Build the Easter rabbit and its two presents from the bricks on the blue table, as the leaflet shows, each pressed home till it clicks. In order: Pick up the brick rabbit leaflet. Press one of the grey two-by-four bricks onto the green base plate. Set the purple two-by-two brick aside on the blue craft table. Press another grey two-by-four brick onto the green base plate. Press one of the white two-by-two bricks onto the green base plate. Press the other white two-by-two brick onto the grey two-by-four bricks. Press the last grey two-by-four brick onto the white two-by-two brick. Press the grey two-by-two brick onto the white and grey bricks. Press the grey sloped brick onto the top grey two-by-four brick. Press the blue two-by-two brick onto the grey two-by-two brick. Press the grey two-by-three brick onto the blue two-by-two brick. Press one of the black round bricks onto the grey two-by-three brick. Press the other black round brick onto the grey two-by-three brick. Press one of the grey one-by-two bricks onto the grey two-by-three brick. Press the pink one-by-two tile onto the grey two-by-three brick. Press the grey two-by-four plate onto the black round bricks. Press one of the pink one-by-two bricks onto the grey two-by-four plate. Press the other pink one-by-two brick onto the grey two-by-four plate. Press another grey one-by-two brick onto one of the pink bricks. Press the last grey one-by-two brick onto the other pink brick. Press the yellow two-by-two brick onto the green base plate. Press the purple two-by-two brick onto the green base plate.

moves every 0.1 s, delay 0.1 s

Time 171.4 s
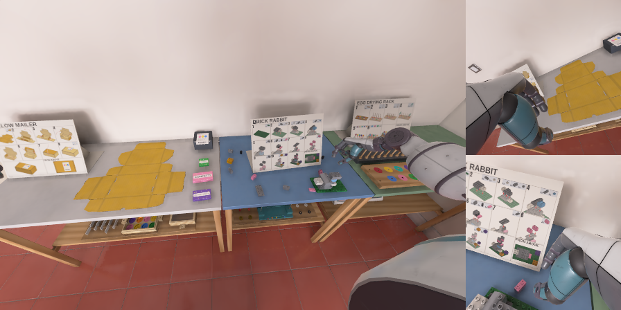C544 R643648400465594494485501599015t522532653i523582654m509554591e664584266 L348580301499600500534500406036t521470654i530414654m505413654e342540163

R510510526501494495500e487504532
R507512526501494494500e485508531
R505513527501494494500e482511532
R502516527502494494500
R499516529502494494500e472521534
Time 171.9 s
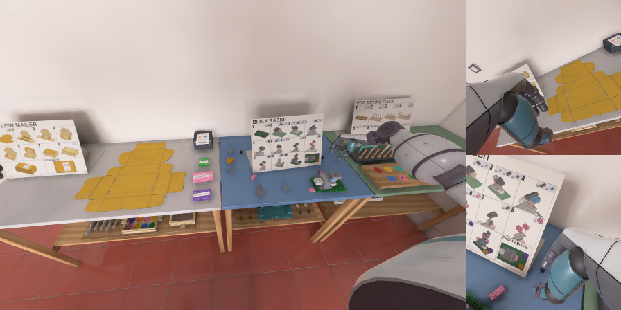C544 R646654413474596492474501597020t521530653i523586654m509555593e655588282 L349580301499600500534500406036t521470654i530414654m505413654e342540163

R497518529502494494500e466525536
R495520530502494494500e463522537
R495520526502494495500
R496517517501496496500
R498512508501497497500
